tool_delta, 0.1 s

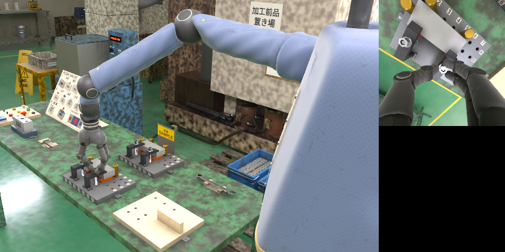R -363 738 1311, 1 100 0, 98 -1 -19, 11, tips 0 -18 176, 15 12 178, -15 18 178. Base. Camera 825, 1 38 92, 100 -4 0

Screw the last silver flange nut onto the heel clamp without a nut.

R497500499501500446497t500500500i500495498m500500500
